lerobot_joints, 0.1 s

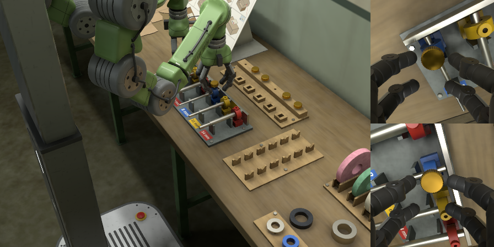R joints -24 -17 44 90 109 160 150, 399 -56 89, 0 0 -100, 96 -28 0, 33, tips 19 -25 147, 18 24 146, -18 23 146, -18 -24 147. L joints -6 -47 83 68 132 132 -159, 388 163 88, -1 0 -100, -46 -89 0, 34, tips 18 25 146, 18 -25 146, -18 -23 146, -18 24 146. Torso joints 793. Base. Camera -245 -1126 1001, 34 68 -65, 88 -48 -4
{"right_j1.pos": -24.2, "right_j2.pos": -16.7, "right_j3.pos": 43.7, "right_j4.pos": 90.0, "right_j5.pos": 109.1, "right_j6.pos": 160.1, "right_j7.pos": 149.6, "right_grip.pos": 26, "right_thumb_x.pos": 18.5, "right_thumb_y.pos": -24.8, "right_thumb_z.pos": 146.8, "right_index_x.pos": 18.4, "right_index_y.pos": 24.3, "right_index_z.pos": 146.5, "right_middle_x.pos": -18.4, "right_middle_y.pos": 23.2, "right_middle_z.pos": 146.5, "right_ring_x.pos": -18.4, "right_ring_y.pos": -23.5, "right_ring_z.pos": 146.8, "left_j1.pos": -6.5, "left_j2.pos": -47.2, "left_j3.pos": 83.3, "left_j4.pos": 67.9, "left_j5.pos": 132.0, "left_j6.pos": 131.6, "left_j7.pos": -158.8, "left_grip.pos": 27, "left_thumb_x.pos": 18.3, "left_thumb_y.pos": 24.7, "left_thumb_z.pos": 146.3, "left_index_x.pos": 18.4, "left_index_y.pos": -24.9, "left_index_z.pos": 146.5, "left_middle_x.pos": -18.4, "left_middle_y.pos": -23.1, "left_middle_z.pos": 145.9, "left_ring_x.pos": -18.4, "left_ring_y.pos": 23.5, "left_ring_z.pos": 146.2, "t1.pos": 793.0, "forward.pos": 0.0, "left.pos": 0.0, "turn_left.pos": 0.0}

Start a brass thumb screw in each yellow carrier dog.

{"right_j1.pos": -24.2, "right_j2.pos": -17.8, "right_j3.pos": 46.4, "right_j4.pos": 88.8, "right_j5.pos": 107.6, "right_j6.pos": 161.8, "right_j7.pos": 148.1, "right_grip.pos": 26, "right_thumb_x.pos": 18.6, "right_thumb_y.pos": -24.7, "right_thumb_z.pos": 146.9, "right_index_x.pos": 18.4, "right_index_y.pos": 24.3, "right_index_z.pos": 146.4, "right_middle_x.pos": -18.4, "right_middle_y.pos": 23.9, "right_middle_z.pos": 146.7, "right_ring_x.pos": -18.4, "right_ring_y.pos": -24.4, "right_ring_z.pos": 147.0, "left_j1.pos": -6.5, "left_j2.pos": -47.7, "left_j3.pos": 84.6, "left_j4.pos": 67.8, "left_j5.pos": 131.2, "left_j6.pos": 132.7, "left_j7.pos": -159.6, "left_grip.pos": 26, "left_thumb_x.pos": 18.8, "left_thumb_y.pos": 24.1, "left_thumb_z.pos": 146.1, "left_index_x.pos": 18.4, "left_index_y.pos": -24.6, "left_index_z.pos": 146.4, "left_middle_x.pos": -18.4, "left_middle_y.pos": -23.5, "left_middle_z.pos": 145.9, "left_ring_x.pos": -18.4, "left_ring_y.pos": 23.8, "left_ring_z.pos": 145.7, "t1.pos": 793.0, "forward.pos": 0.0, "left.pos": 0.0, "turn_left.pos": 0.0}
